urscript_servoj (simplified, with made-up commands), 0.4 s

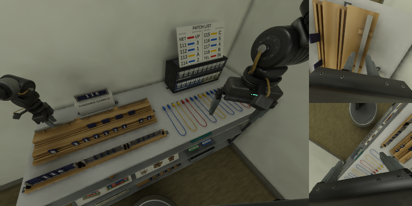R joints 142 43 -112 141 -70 35 -155, 350 -264 405, 0 0 -100, 30 95 0, 110. L joints 88 45 -121 49 -64 20 28, 573 569 104, 0 0 -100, 94 34 0, 32. Torso joints 893. Camera 130 -5 709, 68 -4 -73, -6 -100 0
right: servoj([2.4758, 0.7439, -1.9516, 2.4632, -1.2140, 0.6039, -2.7076])
right: rq_move(0)
left: servoj([1.5369, 0.7941, -2.1121, 0.8557, -1.1089, 0.3405, 0.4946])
left: rq_move(181)
set_torso([0.893])

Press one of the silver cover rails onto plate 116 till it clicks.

right: servoj([2.4761, 0.7448, -1.9516, 2.4640, -1.2140, 0.6038, -2.7076])
left: servoj([1.4957, 0.7791, -2.1085, 0.8241, -1.0795, 0.3457, 0.4930])
